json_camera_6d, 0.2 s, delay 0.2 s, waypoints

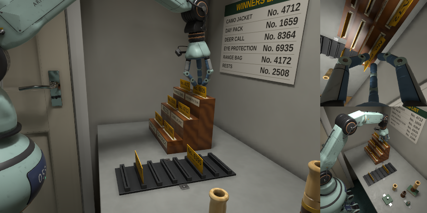R 151 -94 816, 12 95 30, 95 -20 24, 22, tips 0 -19 146, 16 10 147, -16 10 147. Base. Camera 364, 2 -97 -25
{"arm": {"position": [0.151, -0.094, 0.816], "rotation": [-0.287, -0.252, 0.924, 0.950, -0.196, 0.242], "gripper": 0.022, "thumb": [0.000, -0.019, 0.146], "index": [0.016, 0.010, 0.147], "middle": [-0.016, 0.010, 0.147]}, "base": [0.000, 0.000, 0.000]}

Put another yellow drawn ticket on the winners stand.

{"arm": {"position": [0.102, -0.141, 0.794], "rotation": [-0.287, -0.252, 0.924, 0.950, -0.196, 0.242], "gripper": 0.023, "thumb": [0.000, -0.020, 0.146], "index": [0.017, 0.010, 0.147], "middle": [-0.017, 0.010, 0.147]}, "base": [0.000, 0.000, 0.000]}
